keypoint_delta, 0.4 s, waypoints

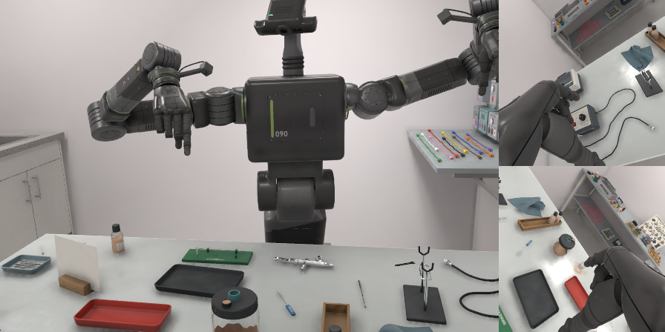R -156 195 985, 2 100 -6, 30 -6 -95, 70, tips 15 -11 123, 16 104 124, 6 44 75, -10 40 66, -21 39 60. L 530 106 1003, -1 100 -1, 6 2 100, 70, tips 15 11 123, 16 -104 124, 6 -43 75, -10 -40 67, -21 -39 60. Base. Camera 502, -1 24 97, 100 4 0

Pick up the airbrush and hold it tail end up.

R506536504508498474492502526t500519495i499479489m500500500r500500500l500500500 L457505516457502437435478499t500481495i499521489m500500500r500500500l500500500 B500500500
